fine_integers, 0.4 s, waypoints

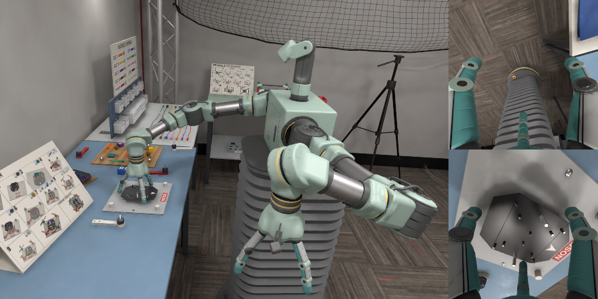R 629 -143 30, 0 0 -100, -100 6 0, 142, tips 0 -82 146, 71 41 147, -71 41 147. L 204 579 304, 0 0 -100, 99 15 0, 142, tips 0 82 147, 71 -41 147, -71 -41 147. Base. Camera 383 1113 810, -9 -91 -41, -100 7 6
62931,-14291,2959,21454,-22885,3,14210,0,-8217,14637,7115,4125,14666,-7097,4068,14688,20403,57920,30375,20435,23821,26,14210,0,8200,14657,7108,-4104,14653,-7109,-4104,14653,0,0,0

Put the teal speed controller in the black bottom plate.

62762,-16793,6315,22050,-22287,7,12007,0,-6687,14673,5774,3341,14619,-5773,3324,14635,20400,57910,30381,20438,23827,35,14210,0,8202,14656,7110,-4106,14652,-7110,-4105,14652,1,-1,0
